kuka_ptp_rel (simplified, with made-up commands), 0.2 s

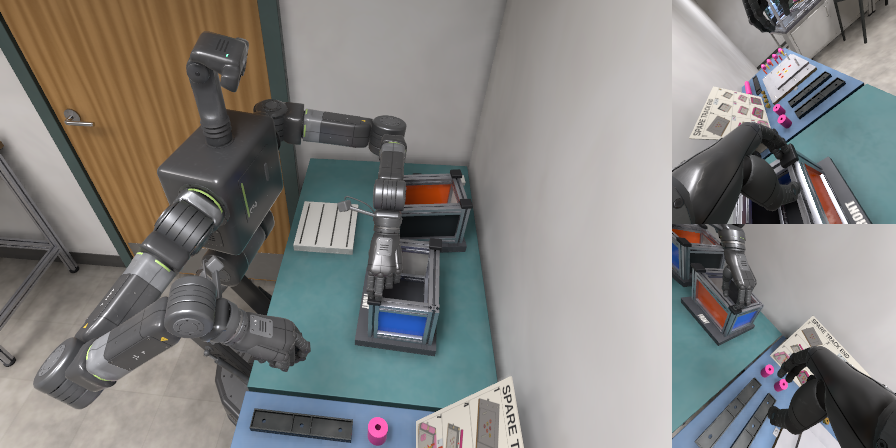R joints 145 104 -109 125 100 -88 1, 300 -399 1173, 0 0 -100, 91 42 0, 43, tips 15 18 124, 24 75 126, 6 76 125, -10 40 66, -22 39 59. L joints 82 17 -80 97 83 -60 0, 408 -102 1056, 1 -2 -100, -18 98 -2, 41, tips 15 -18 124, 23 -75 125, 6 -75 125, -10 -40 66, -21 -39 59. Torso joints 364. Base. Camera 548 -735 1904, -25 67 -70, 95 32 -3

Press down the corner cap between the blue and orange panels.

R: PTP_REL {A1 -0.01, A2 0.00, A3 -0.02, A4 -0.07, A5 0.00, A6 0.01, A7 -0.07}
L: PTP_REL {A1 -0.46, A2 -0.03, A3 -0.24, A4 -0.11, A5 -0.42, A6 0.32, A7 -0.12}
L: GRIP(41.6)
